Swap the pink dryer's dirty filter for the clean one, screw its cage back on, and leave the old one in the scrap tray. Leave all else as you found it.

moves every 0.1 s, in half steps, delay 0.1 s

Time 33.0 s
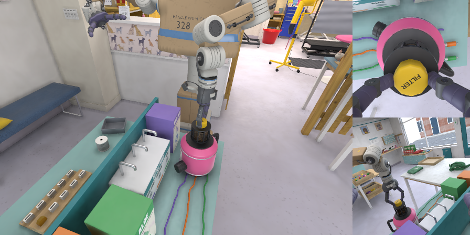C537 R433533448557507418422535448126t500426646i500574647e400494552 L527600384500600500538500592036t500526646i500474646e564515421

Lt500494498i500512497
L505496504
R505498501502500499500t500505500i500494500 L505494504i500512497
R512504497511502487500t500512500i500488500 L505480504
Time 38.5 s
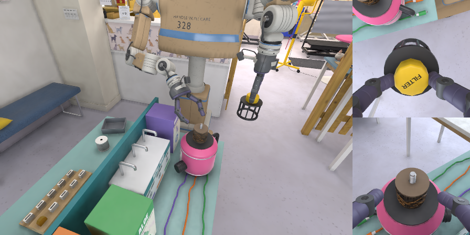C537 R521603392550558436421500439067t500457646i500541647e450575482 L569575387500600500549500587036t500527646i500475646e611490419

R519532477t500501500
R516522481
R515518482
R511512487
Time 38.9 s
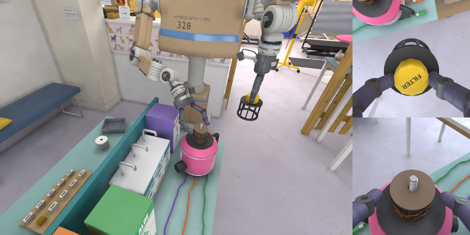C537 R525610387550558436421500439069t500457646i500542647e456574479 L570575387500600500549500587036t500527646i500475646e611490419

hold
hold
R498496504t500504500i500496500
Rt500505500i500495500
Rt500505500i500495500
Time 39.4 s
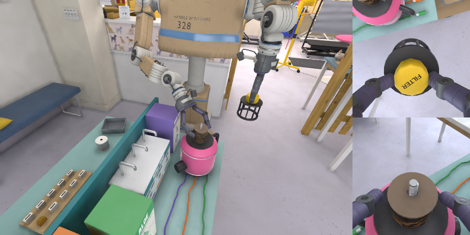C537 R527612385550558436421500439068t500457646i500542647e458573477 L569575387500600500549500587036t500527646i500475646e611490419

Rt500505500i500495500
Rt500505500i500495500
Rt500505500i500495500
Rt500501500i500495500
